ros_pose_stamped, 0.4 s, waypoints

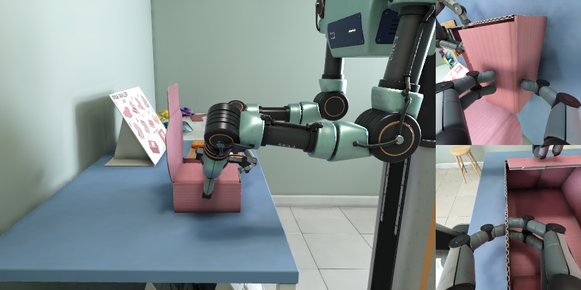R 384 -44 57, 1 77 -64, 100 0 1, 0, tips 0 -9 128, 12 6 129, -12 6 130. L 464 84 83, 15 -67 -72, 13 74 -66, 37, tips 0 28 129, 12 -27 130, -12 -26 131. Base. Camera 434 872 373, 1 -97 -24, -100 -1 0
right_pose: {position: {x: 0.3837, y: -0.0441, z: 0.0565}, orientation: {x: -0.637, y: -0.643, z: -0.304, w: 0.296}}
right_gripper: {position: 0.0000}
right_thumb: {thumb_x: 0.0000, thumb_y: -0.0090, thumb_z: 0.1280}
right_index: {index_x: 0.0115, index_y: 0.0060, index_z: 0.1292}
right_middle: {middle_x: -0.0115, middle_y: 0.0060, middle_z: 0.1296}
left_pose: {position: {x: 0.4642, y: 0.0844, z: 0.0826}, orientation: {x: 0.031, y: 0.928, z: -0.359, w: 0.095}}
left_gripper: {position: 0.0373}
left_thumb: {thumb_x: 0.0000, thumb_y: 0.0280, thumb_z: 0.1292}
left_index: {index_x: 0.0115, index_y: -0.0267, index_z: 0.1300}
left_middle: {middle_x: -0.0115, middle_y: -0.0261, middle_z: 0.1306}
base: {forward: 0.0000, left: 0.0000, turn_left: 0.000}

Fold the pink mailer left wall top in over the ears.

right_pose: {position: {x: 0.3817, y: -0.0449, z: 0.0489}, orientation: {x: -0.639, y: -0.643, z: -0.299, w: 0.298}}
right_gripper: {position: 0.0002}
right_thumb: {thumb_x: 0.0000, thumb_y: 0.0079, thumb_z: 0.1160}
right_index: {index_x: 0.0115, index_y: -0.0081, index_z: 0.1211}
right_middle: {middle_x: -0.0115, middle_y: -0.0089, middle_z: 0.1206}
left_pose: {position: {x: 0.4714, y: 0.0839, z: 0.0577}, orientation: {x: 0.031, y: 0.954, z: -0.273, w: 0.118}}
left_gripper: {position: 0.0332}
left_thumb: {thumb_x: 0.0000, thumb_y: 0.0293, thumb_z: 0.1292}
left_index: {index_x: 0.0115, index_y: -0.0241, index_z: 0.1302}
left_middle: {middle_x: -0.0115, middle_y: -0.0184, middle_z: 0.1306}
base: {forward: -0.0001, left: -0.0001, turn_left: 0.000}
